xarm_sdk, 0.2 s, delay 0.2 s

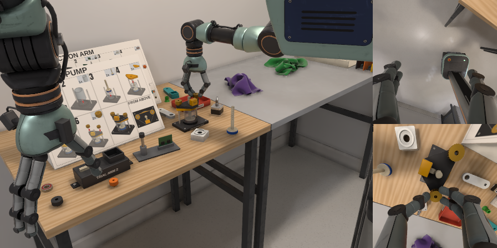R 533 -443 117, 0 0 -100, 100 1 0, 17, tips 0 -17 145, 12 16 146, -12 17 146. L 376 356 265, 0 0 -100, 0 -100 0, 126, tips 0 75 145, 12 -74 147, -12 -74 147. Base. Camera 4 639 586, 42 -79 -45, -89 -45 -5
right.set_servo_cartesian([533.1, -443.3, 117.5, -180.0, 0.1, 90.8])
right.set_gripper_position(112)
right.move_thumb(0.0, -17.4, 145.3)
right.move_index(11.5, 15.9, 145.9)
right.move_middle(-11.5, 16.7, 146.1)
left.set_servo_cartesian([376.1, 356.4, 265.2, 179.9, 0.1, 0.0])
left.set_gripper_position(850)
left.move_thumb(0.0, 75.1, 145.4)
left.move_index(11.5, -74.1, 146.5)
left.move_middle(-11.5, -74.1, 146.5)
base.move(0.0, 0.0, 0.0)

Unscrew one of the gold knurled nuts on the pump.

right.set_servo_cartesian([534.8, -445.9, 117.6, -179.8, 0.0, 142.9])
right.set_gripper_position(12)
right.move_thumb(0.0, -6.4, 141.1)
right.move_index(11.5, 11.0, 144.7)
right.move_middle(-11.5, 9.8, 143.9)
left.set_servo_cartesian([376.4, 356.0, 265.2, 179.9, 0.1, 0.0])
base.move(-0.1, -0.2, 0.0)
